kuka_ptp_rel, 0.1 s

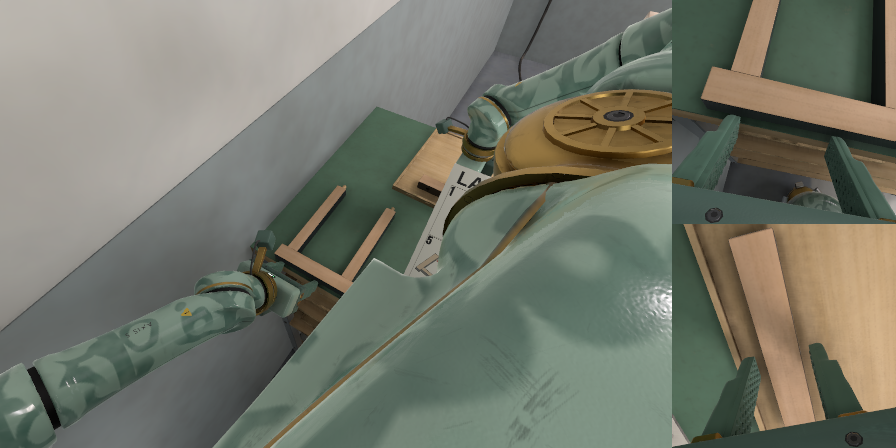R joints 72 104 -117 95 -101 48 -28, 174 -616 39, 0 0 -100, 8 -100 0, 41. L joints 67 -11 -117 72 57 -28 -146, 328 -236 17, 8 -65 -75, -99 -13 0, 70. Torso joints 427. Base. Head -52 54. Camera 84 -57 604, 36 -45 -81, -78 -62 0

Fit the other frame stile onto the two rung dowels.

R: PTP_REL {A1 -0.13, A2 -0.55, A3 -0.58, A4 -0.41, A5 0.43, A6 -0.84, A7 0.29}
L: PTP_REL {A1 -0.59, A2 -0.05, A3 0.34, A4 0.61, A5 -1.16, A6 -0.99, A7 1.20}
